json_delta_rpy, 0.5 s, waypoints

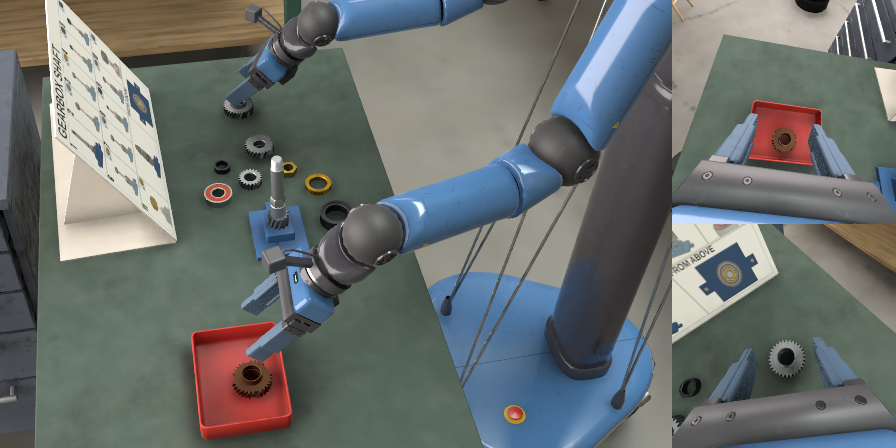R 599 -280 63, 61 -29 -74, -43 -90 0, 74. L 663 371 157, 67 -4 -74, -6 -100 0, 68. Base. Camera 740 1129 1155, -16 -67 -72, -98 21 3

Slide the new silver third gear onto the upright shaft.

{"right": {"position": {"x": 9.0, "y": -3.4, "z": -40.7}, "rotation": {"roll": -0.1, "pitch": 0.0, "yaw": 0.0}}, "left": {"position": {"x": -0.1, "y": -0.1, "z": 0.0}}}
